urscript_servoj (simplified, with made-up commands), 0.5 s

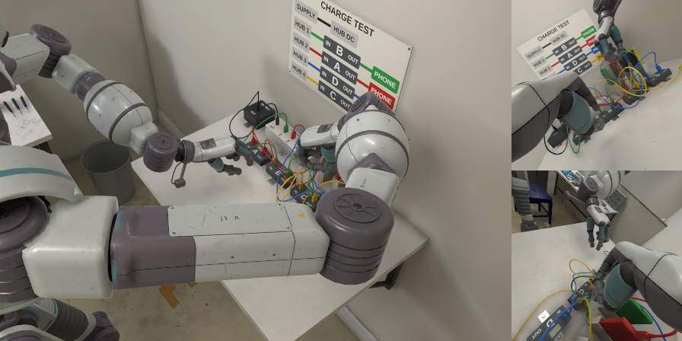R joints 94 33 -98 74 124 -68 -83, 723 -91 960, 0 -1 -100, -37 93 -1, 0, tips 24 50 133, 28 65 135, 9 55 79. L joints 67 52 -98 121 -28 -59 99, 611 89 893, 55 -15 -82, -79 22 -57, 10, tips 21 -37 153, 23 -79 155, 8 -55 93. Torso joints 543. Base. Camera 73 -696 1882, 41 55 -73, 80 -60 0
right: servoj([1.6447, 0.5816, -1.7025, 1.2872, 2.1626, -1.1791, -1.4414])
right: rq_move(255)
right: set_thumb([0.024, 0.050, 0.133])
right: set_index([0.028, 0.065, 0.135])
right: set_middle([0.009, 0.055, 0.079])
left: servoj([1.1636, 0.9070, -1.7065, 2.1167, -0.4950, -1.0211, 1.7349])
left: rq_move(234)
left: set_thumb([0.021, -0.037, 0.153])
left: set_index([0.023, -0.079, 0.155])
left: set_middle([0.008, -0.055, 0.093])
set_torso([0.543])
set_base([0.000, 0.000, 0.0000])

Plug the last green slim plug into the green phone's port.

right: servoj([1.7343, 0.6135, -1.7159, 1.3762, 2.1701, -1.0919, -1.2192])
right: set_thumb([0.025, 0.058, 0.130])
right: set_index([0.030, 0.058, 0.132])
left: servoj([1.1646, 0.9073, -1.7062, 2.1184, -0.4942, -1.0222, 1.7335])
left: rq_move(233)
left: set_thumb([0.022, -0.036, 0.154])
set_base([0.000, 0.000, 0.0002])
